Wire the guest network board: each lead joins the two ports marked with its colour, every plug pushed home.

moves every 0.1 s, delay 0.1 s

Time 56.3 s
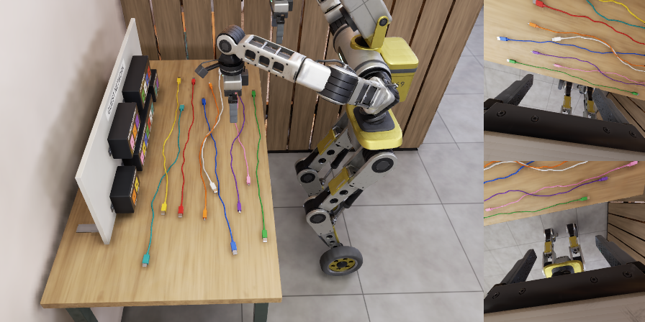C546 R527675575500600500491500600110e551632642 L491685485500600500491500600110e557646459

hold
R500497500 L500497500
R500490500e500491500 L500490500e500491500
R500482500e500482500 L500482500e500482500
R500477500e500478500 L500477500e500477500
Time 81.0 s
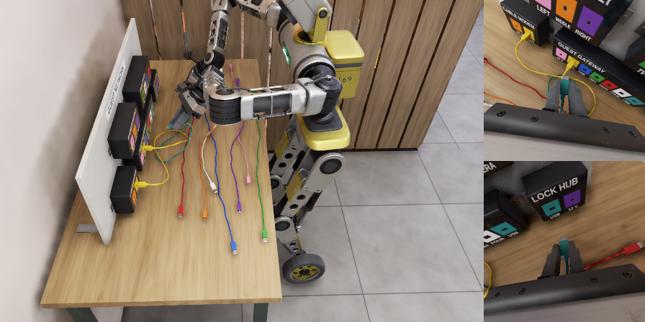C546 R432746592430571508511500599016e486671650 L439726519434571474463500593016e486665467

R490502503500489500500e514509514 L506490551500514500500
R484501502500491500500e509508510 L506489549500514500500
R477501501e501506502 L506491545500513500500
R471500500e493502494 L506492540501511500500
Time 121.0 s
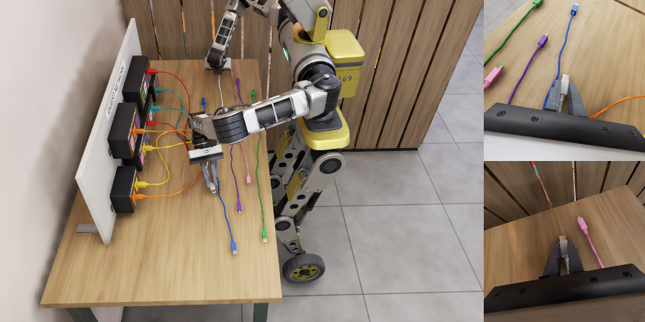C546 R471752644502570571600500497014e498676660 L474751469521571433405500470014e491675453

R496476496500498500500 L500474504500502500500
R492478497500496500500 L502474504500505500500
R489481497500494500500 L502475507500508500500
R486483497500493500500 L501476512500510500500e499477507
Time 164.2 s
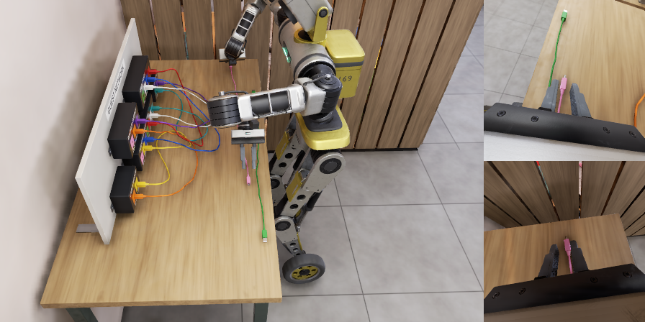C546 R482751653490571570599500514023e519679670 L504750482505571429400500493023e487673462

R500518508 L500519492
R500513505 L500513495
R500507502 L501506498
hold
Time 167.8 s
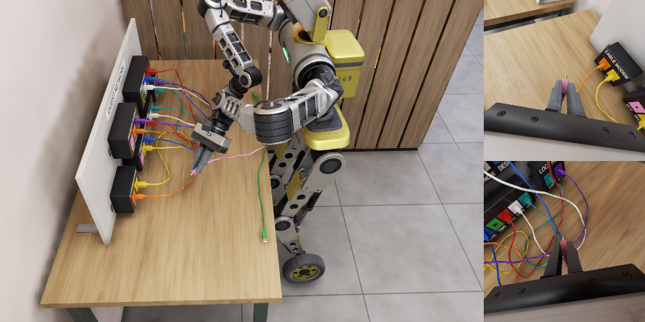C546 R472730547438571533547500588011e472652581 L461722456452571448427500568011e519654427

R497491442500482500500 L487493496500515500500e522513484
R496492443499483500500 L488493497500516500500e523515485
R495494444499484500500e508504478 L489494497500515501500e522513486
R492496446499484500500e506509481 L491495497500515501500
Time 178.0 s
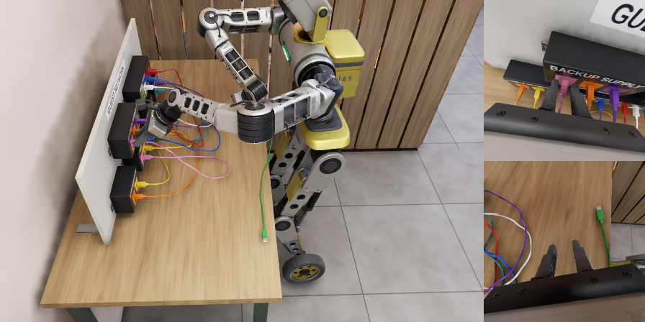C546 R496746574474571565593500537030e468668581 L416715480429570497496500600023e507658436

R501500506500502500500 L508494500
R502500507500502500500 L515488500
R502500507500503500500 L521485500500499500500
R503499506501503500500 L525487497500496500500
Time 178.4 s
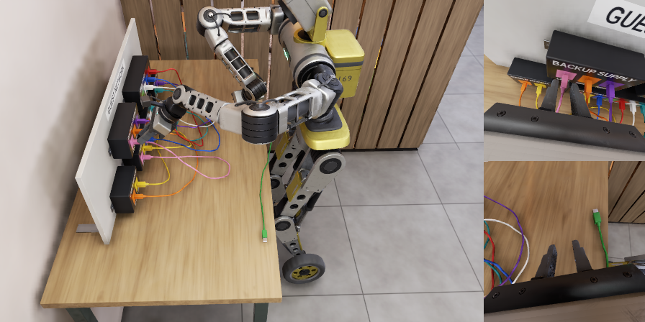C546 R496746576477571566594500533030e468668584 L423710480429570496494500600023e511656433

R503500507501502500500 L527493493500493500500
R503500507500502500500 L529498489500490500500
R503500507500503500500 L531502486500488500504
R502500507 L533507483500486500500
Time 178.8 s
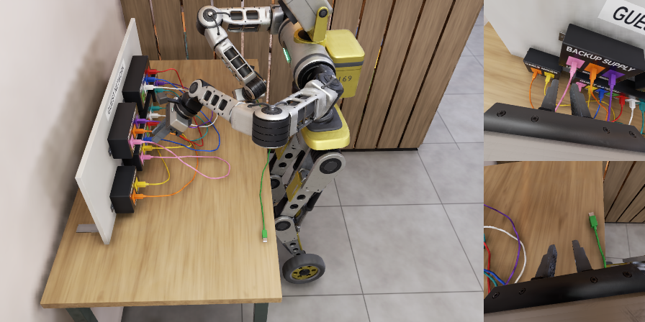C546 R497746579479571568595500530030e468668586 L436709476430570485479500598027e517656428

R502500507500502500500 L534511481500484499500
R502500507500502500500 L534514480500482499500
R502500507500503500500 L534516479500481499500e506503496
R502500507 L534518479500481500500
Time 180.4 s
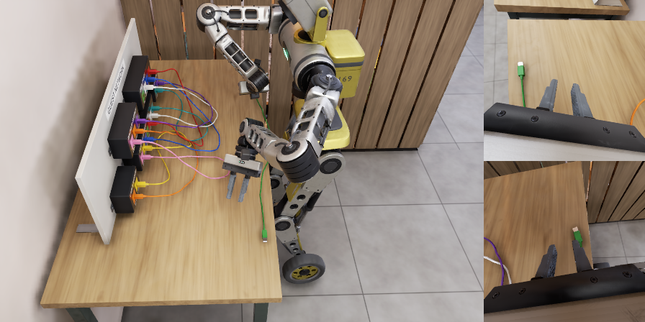C546 R505747591487571569598500519030e467670593 L497741440482571432403500526027e534673418

R510501506 L535515481500483500500
R510501505 L533514484500485500500
R509501505500501500500 L529512486500487500500
R507500504 L524509489500489500500e520507497
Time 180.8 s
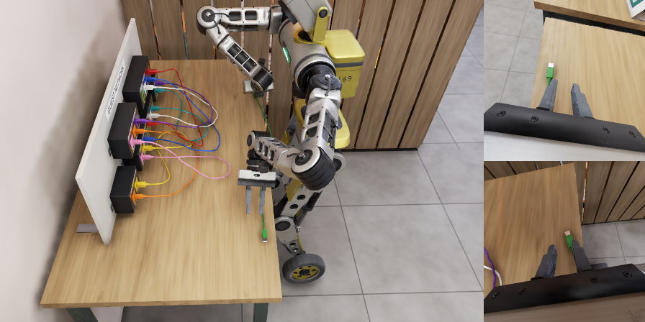C546 R510747594488571569598500517030e466672593 L511748433498571429400500503027e544676416

R505500503 L518506491500491500500
L510503495
L503501499500499500500
hold
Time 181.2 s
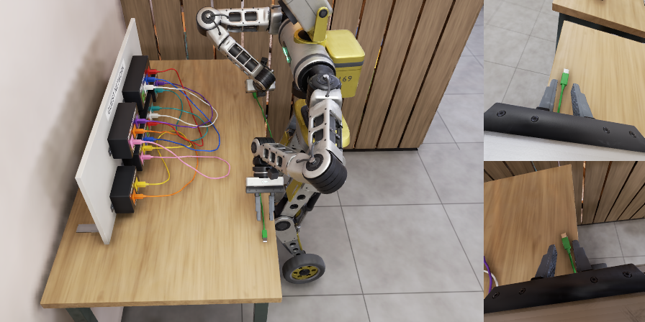C546 R511747594488571570599500517030e466672592 L516749431503571429400500495027e548678415

hold
hold
L499500500
hold
L499500500
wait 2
R500511507 L499507491500500500495
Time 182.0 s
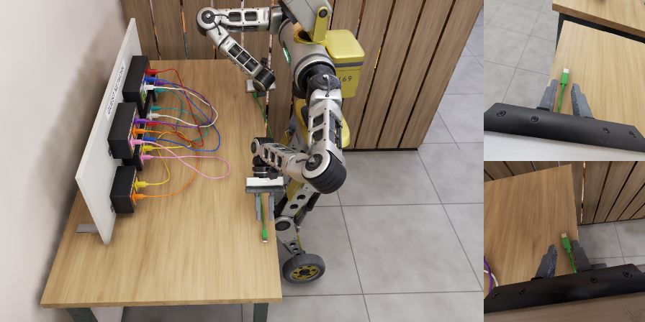C546 R511747594488571570599500517030e466672592 L516749431503571429400500495027e548678415

R499521512 L499515482
R499524512 L500520483
R499521509 L500519489e502506501
R499513506 L500512494e501506501
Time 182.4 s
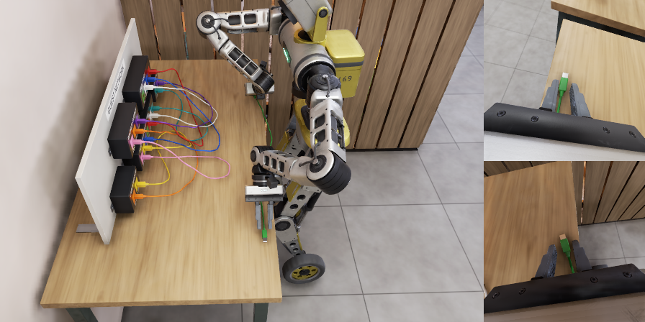C546 R511756599488571570599500517030e466679594 L516756425504571429400500495022e551679415

Le502502500
hold
R500500499500500500470 L500500501500500500478
hold
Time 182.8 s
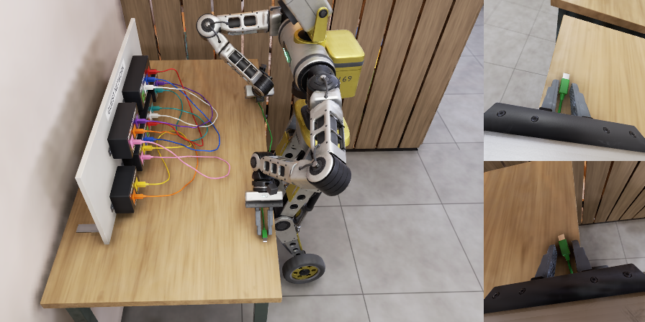C546 R510758600488571570599500517030e466679595 L516758424503571429400500495022e551680415

L500500500
hold
R500499500 L500499500
R500496500 L499496500
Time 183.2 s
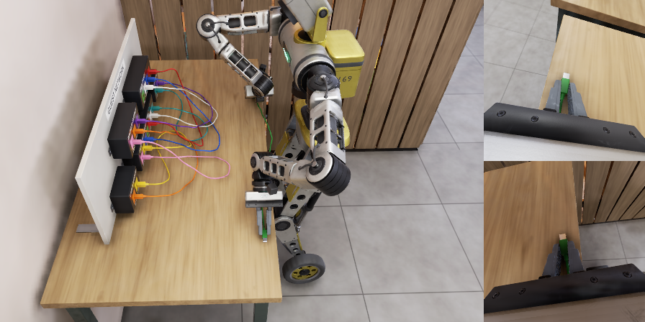C546 R510758600488571570599500517014e466679594 L516758424504571429400500495014e551680415

R500490499 L499490501
R500483497 L500483503
R500478496 L500478505
R495478495501499500500 L495479509500502500500
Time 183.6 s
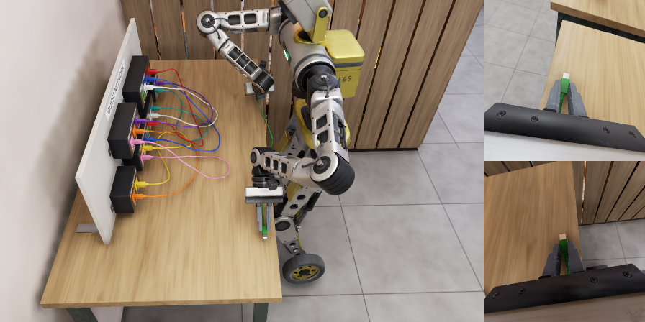C546 R510751598488571569599500517014e466674595 L516751425503571430400500495014e554678415

R490482493501497500500 L488484515500504500500
R485486493501495500500e501480498 L482489521500507499500
R482489493500493500500 L479493525499509499500
R479490493500491500500 L477496530499511500500
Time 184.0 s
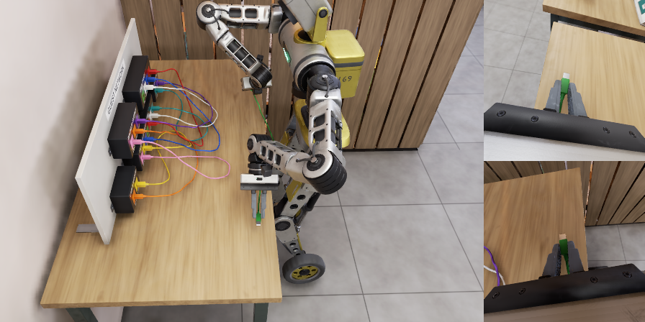C546 R504744595483570569597500524014e467666595 L509746434497571429400500505014e544678416

R478491494500490500500 L476498535500512500500
R477492494500489501500 L475498539501514500500
R477492494500488501500 L476499542501515500500
R475492494500488500500 L477498545500516500500e449502527
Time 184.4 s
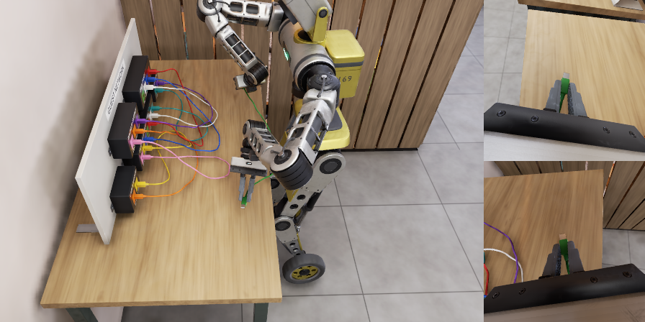C546 R495741592472570565592500540014e468660596 L498745450483571431403500525014e524681422

R474492494500487500500 L479497548500517500500e445491534
R474491495500487500500 L481496550500518500500e445484543
R474491495500487500500 L482496552501519500500e448478550
R474490496500486500500 L483495554501519500500e454474556
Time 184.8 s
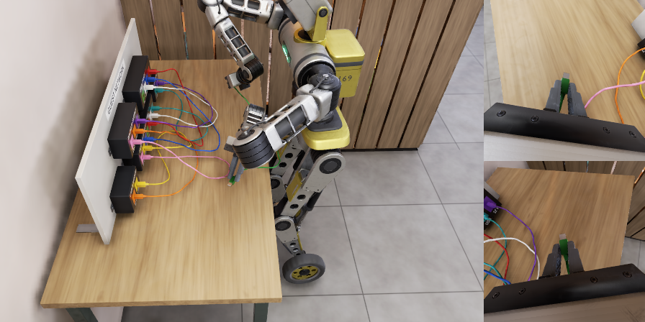C546 R482736590458570558581500559014e469652600 L488743475463571440415500553014e500675440

R473489496500486500500 L484493554500519500500e463477556
R473488497499486500500 L486493555500519500500e471477557
R474488497499486500500 L486493555501519500500e480483551
R475487496500486500500 L485493554501519500500e487490541
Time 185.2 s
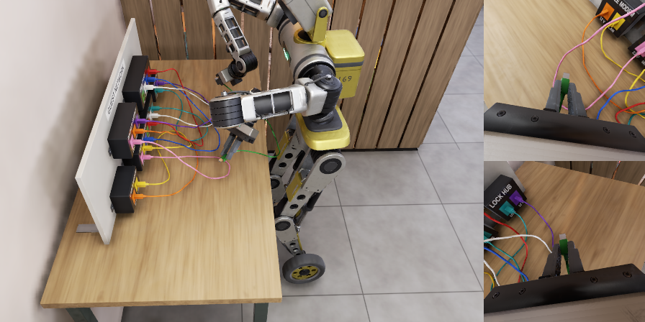C546 R472732588449571548569500573014e473644608 L482740495449571451431500572014e487666464

R475486496500486500500 L485494552501519499500
R475486495500486500500e510491526 L484494549501519500500
R477486495500486500500e509499530 L483495547500519500500
R479486494500486500500e508503530 L481498542500518500500
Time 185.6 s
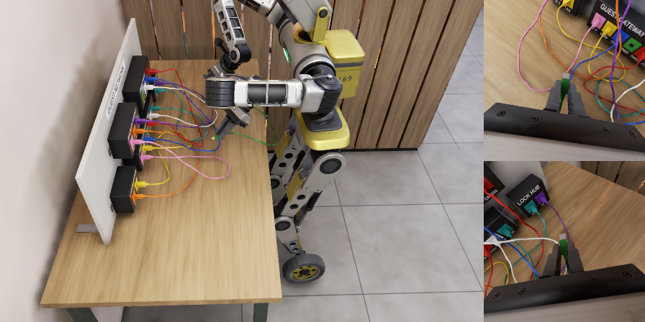C546 R461726586440571537552500585014e477641618 L475738517438571467454500589014e484663478

R482486493500486500500e508505529 L478501536501516501500
R484487490500486501500e507507525 L473504526501515501500e500500501
R485489489500486501500e506508521 L467507518500515500500e501503492
R486490488500487500500e506503515 L461510510500513500500e501503487
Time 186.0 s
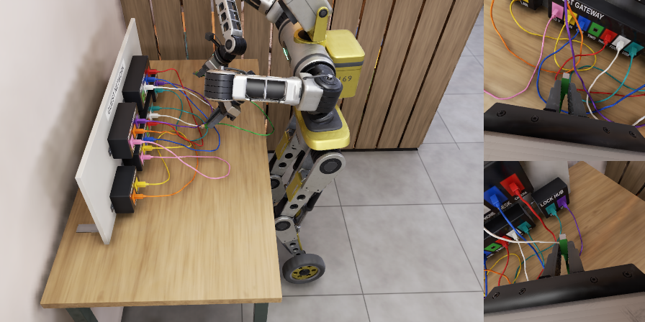C546 R453720581433571522531500595014e480643630 L461740530431571484478500598014e483663479

R487491487500487500500 L457512505500512500500
R488492486500487500500 L454513501500510500500
R488494486500488500500 L452513499500508500500
R489495487500489500500 L452511499500507500500
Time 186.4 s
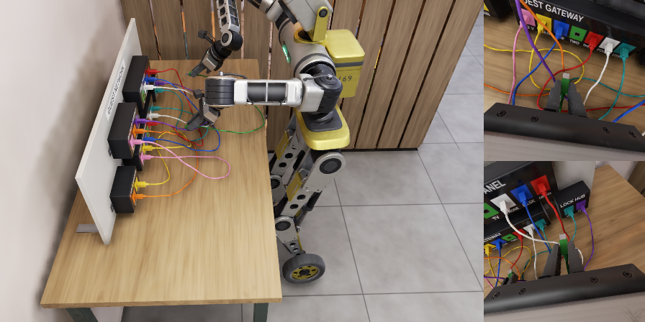C546 R448717576430571510514500599014e482642633 L443745530430571493490500600014e484665475

R490496487500489500500 L454509499500505500500
R491497488500490501500 L460505499
R492498490500492500500e500506505 L466502498501501500500
R494499492500494500500e499509506 L475500499
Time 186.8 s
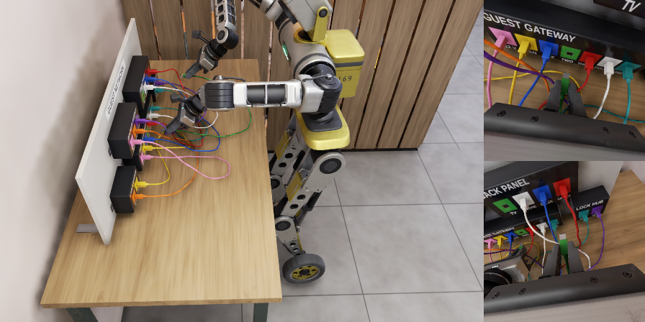C546 R444715571429571500499499600014e483643635 L424747529429571497496500600014e483667475

R495500494499495500500e500508505 L483500499
Re500505503 L491500500
hold
R500500500
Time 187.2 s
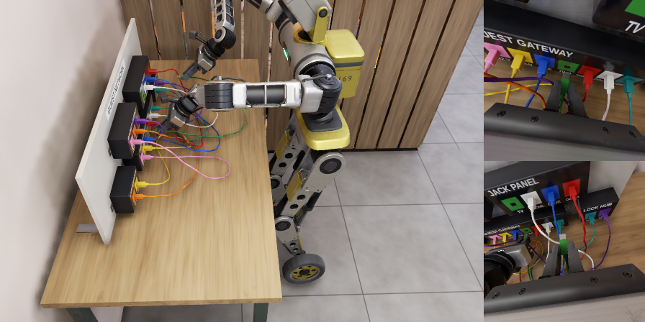C546 R443715569429570497495500600014e483645636 L421747529429571497496500600014e483668476

hold
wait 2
L496500500
L492501499500500501500
L492501500
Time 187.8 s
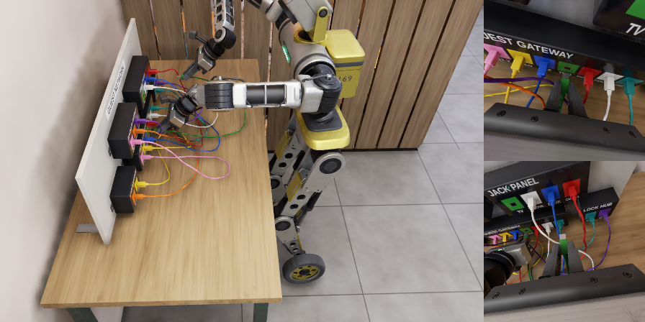C546 R443715569429570497495500600014e483645636 L419748529429570497496500600014e483668477

L493500500
L494500500
L493500500
L491500499
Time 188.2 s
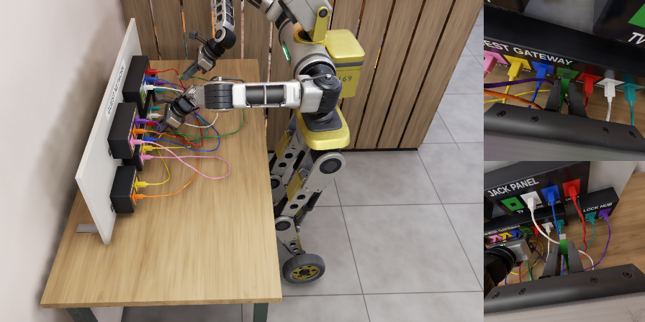C546 R443715569429570497495500600014e483645636 L416747529429570497496500600014e483669477

L489500498499499501500
L487500498499499502500
L485500497500500503500
L483500496
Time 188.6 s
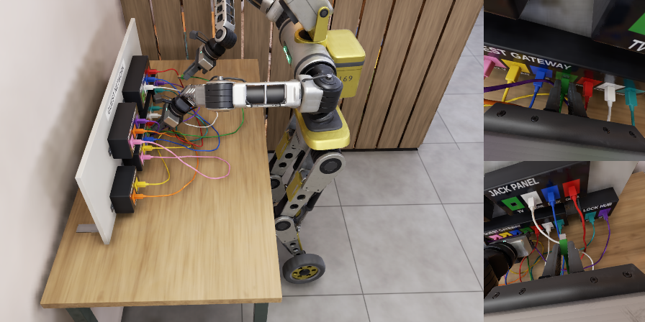C546 R444715569429570497495500600014e483645636 L414747529429570497496500600014e483670478

L484499496
L483499496
hold
L488500497
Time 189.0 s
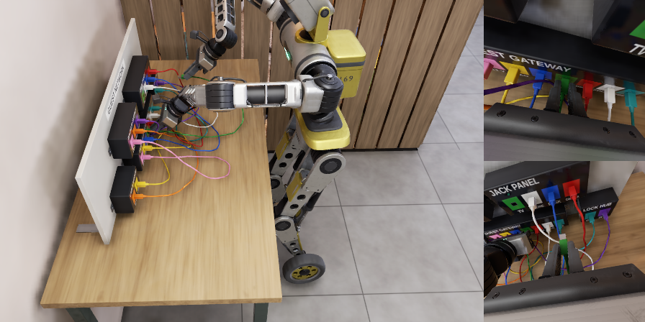C546 R444715569429570497495500600014e483645636 L414747529429571497496500600014e483670478

L494500498499499502500
L496500499500499501500
L497500499
L498500499
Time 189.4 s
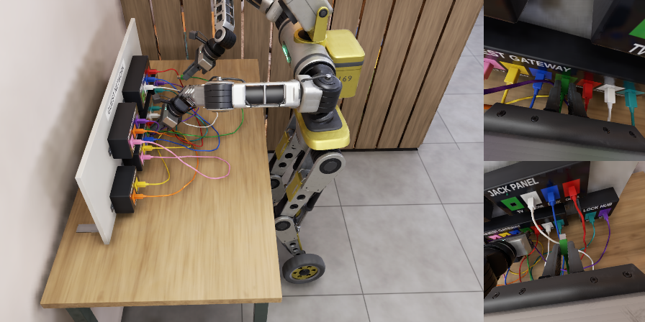C546 R443715569429570497495500600014e483645636 L414747529429571497496500600014e483670478

hold
hold
L500500500500500500500
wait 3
R499497500 L500500500500500500512
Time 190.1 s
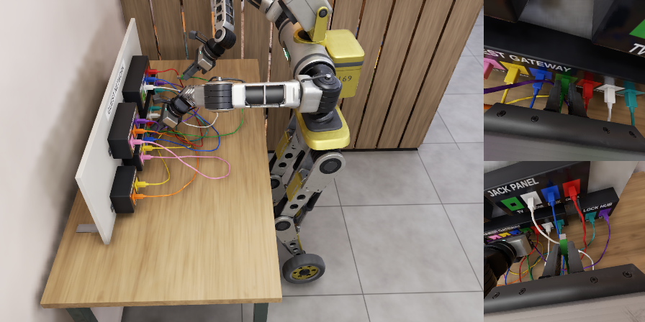C546 R443715569429570497495500600014e483645636 L414747529429570497496500600014e483670478

R498495500500499500500
R497493499500498500500 L499500500
R496492499500498500500 L499499500
R494491497500498500500 L503497500500499500500
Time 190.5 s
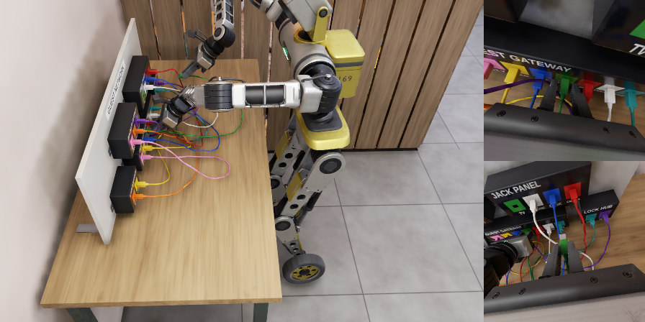C546 R442712569429570495493500600014e484644638 L414747529429570497496500600026e483670478

R493490495500497500500 L508494500
R493491493 L514489500
R493492491500498499500 L522485501
R493494487 L534490500500501501500
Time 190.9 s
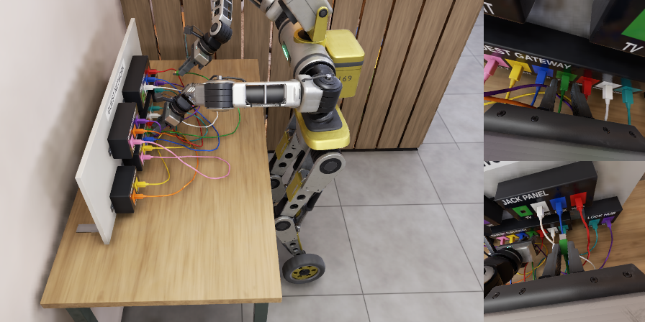C546 R439709567430571493490500600014e484643637 L418744529429570497495500600026e484665476

R492496484 L545499499
R491499479 L551506498
R491502474 L553509498501500501500
R492507469500502500500 L553510498501499500500
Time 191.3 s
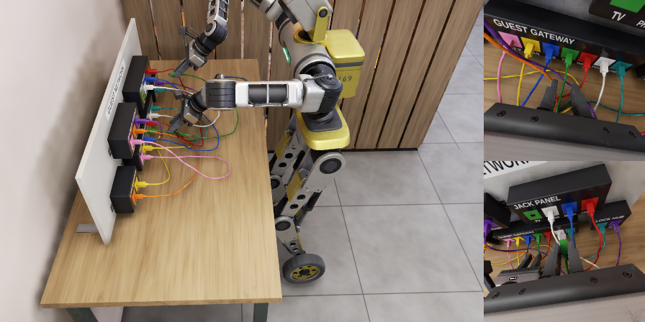C546 R436708559430571493489500599014e480641628 L438743529428569498496500600026e485665471

R492512465500503500500e483501457 L552508498501497500500
R491516464500504501500e483506455 L548504498500496499500
R487518469500504501500e486510461 L542500498499495499500
R479512482e491511477 L534497496499495499500
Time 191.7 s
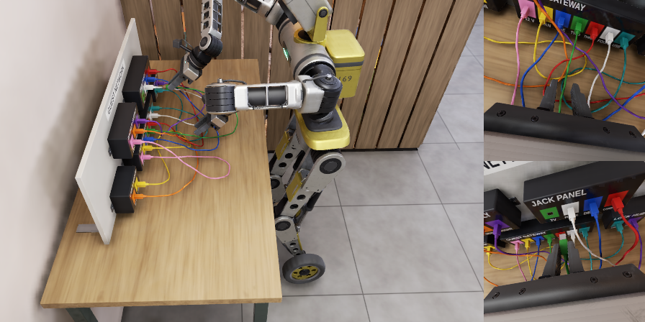C546 R432713544430571496495500600014e473644609 L460746529428570495492498600026e484668474

R472504494 L527496494499494499500
R475499499 L520495493499494499500
R482499500 L514496493500495499500
R491500500 L507497495
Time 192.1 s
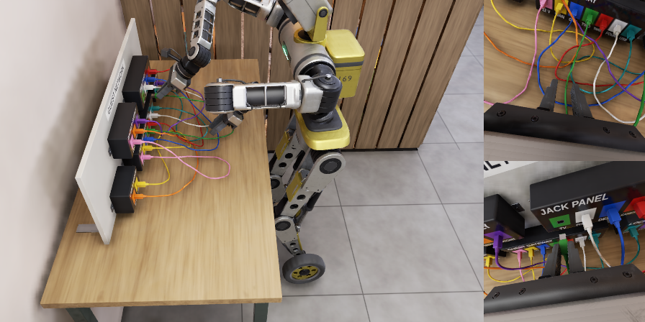C546 R422715541429571497496500600014e472647607 L471744526430570489484500599026e483669475

hold
hold
hold
R497499500
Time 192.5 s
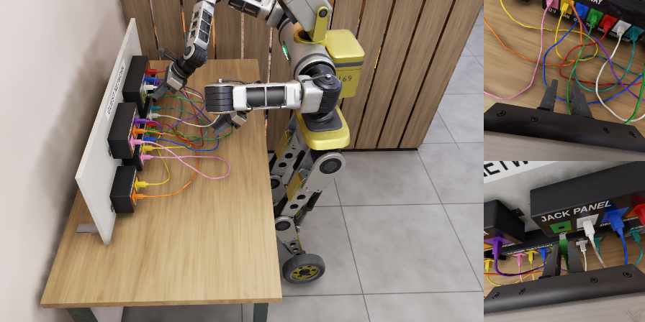C546 R420715541429571497495500600014e472647607 L472743525430571488482499598026e483669475

R493499501
R492500500
R493501500
R494500499
